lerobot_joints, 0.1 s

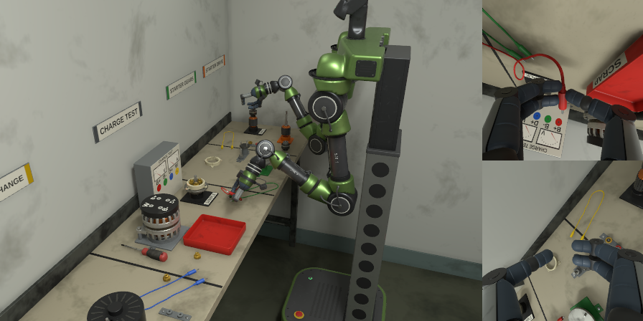R joints 25 9 133 49 -78 117, 581 -330 259, 71 -7 -70, -52 -72 -46, 25, tips 0 -22 130, 12 21 131, -12 21 131. L joints -1 -18 141 -36 -98 -80, 419 268 90, 55 -7 -83, -14 97 -18, 5, tips 0 12 127, 12 -9 130, -12 -11 130. Torso joints 619. Base. Camera -121 1607 964, 32 -84 -44, -94 -35 -2
{"right_j1.pos": 25.3, "right_j2.pos": 8.7, "right_j3.pos": 133.2, "right_j4.pos": 49.4, "right_j5.pos": -78.4, "right_j6.pos": 116.7, "right_grip.pos": 20, "right_thumb_x.pos": 0.0, "right_thumb_y.pos": -21.9, "right_thumb_z.pos": 129.7, "right_index_x.pos": 11.5, "right_index_y.pos": 20.5, "right_index_z.pos": 130.7, "right_middle_x.pos": -11.5, "right_middle_y.pos": 20.5, "right_middle_z.pos": 130.7, "left_j1.pos": -1.2, "left_j2.pos": -18.3, "left_j3.pos": 141.5, "left_j4.pos": -35.6, "left_j5.pos": -98.3, "left_j6.pos": -79.6, "left_grip.pos": 4, "left_thumb_x.pos": 0.0, "left_thumb_y.pos": 12.0, "left_thumb_z.pos": 127.5, "left_index_x.pos": 11.5, "left_index_y.pos": -9.4, "left_index_z.pos": 130.1, "left_middle_x.pos": -11.5, "left_middle_y.pos": -10.7, "left_middle_z.pos": 130.2, "t1.pos": 618.9, "forward.pos": 0.0, "left.pos": 0.0, "turn_left.pos": 0.0}

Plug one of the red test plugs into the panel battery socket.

{"right_j1.pos": 25.3, "right_j2.pos": 8.7, "right_j3.pos": 133.2, "right_j4.pos": 49.4, "right_j5.pos": -78.4, "right_j6.pos": 116.7, "right_grip.pos": 20, "right_thumb_x.pos": 0.0, "right_thumb_y.pos": -22.1, "right_thumb_z.pos": 129.8, "right_index_x.pos": 11.5, "right_index_y.pos": 20.8, "right_index_z.pos": 130.7, "right_middle_x.pos": -11.5, "right_middle_y.pos": 20.8, "right_middle_z.pos": 130.7, "left_j1.pos": 0.3, "left_j2.pos": -8.4, "left_j3.pos": 136.3, "left_j4.pos": -45.8, "left_j5.pos": -103.4, "left_j6.pos": -105.4, "left_grip.pos": 0, "left_thumb_x.pos": 0.0, "left_thumb_y.pos": 2.6, "left_thumb_z.pos": 122.4, "left_index_x.pos": 11.5, "left_index_y.pos": -1.8, "left_index_z.pos": 125.8, "left_middle_x.pos": -11.5, "left_middle_y.pos": -3.0, "left_middle_z.pos": 125.8, "t1.pos": 618.9, "forward.pos": 0.0, "left.pos": 0.0, "turn_left.pos": 0.0}
